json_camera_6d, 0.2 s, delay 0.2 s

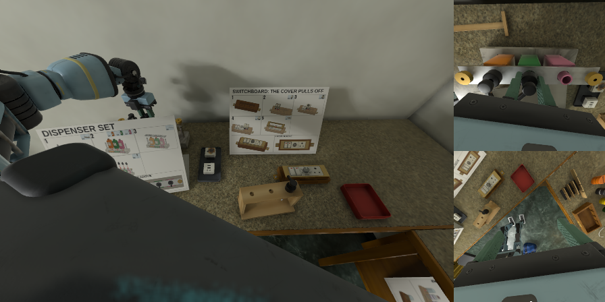R 480 -24 134, 0 64 77, 91 33 -27, 110. L -347 -143 683, 1 64 77, 98 16 -14, 31. Base. Head 25 50. Camera 586, 0 -64 -77
{"right": {"position": [0.480, -0.024, 0.134], "rotation": [0.425, -0.695, 0.580, 0.905, 0.326, -0.273], "gripper": 0.110}, "left": {"position": [-0.347, -0.143, 0.683], "rotation": [0.217, -0.755, 0.619, 0.976, 0.163, -0.144], "gripper": 0.031}, "base": [0.000, 0.000, 0.000], "head": [0.437, 0.874]}

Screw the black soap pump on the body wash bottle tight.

{"right": {"position": [0.480, -0.024, 0.134], "rotation": [0.425, -0.696, 0.579, 0.905, 0.326, -0.273], "gripper": 0.110}, "left": {"position": [-0.347, -0.142, 0.683], "rotation": [0.206, -0.752, 0.626, 0.979, 0.153, -0.138], "gripper": 0.059}, "base": [0.000, 0.000, 0.000], "head": [0.437, 0.874]}
